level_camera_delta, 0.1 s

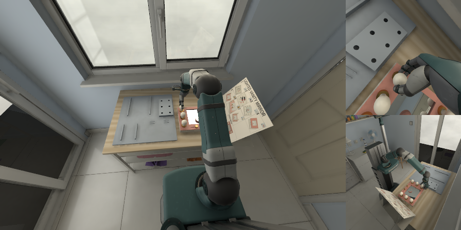R 72 686 622, 2 80 -60, -2 60 80, 33, tips 16 23 125, 25 70 126, 7 71 125. Base. Head -5 52. Camera 1528, 0 79 62, 100 0 0

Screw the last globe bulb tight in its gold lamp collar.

R502500500500557500485t501518496i498490498m500490497 B500500500
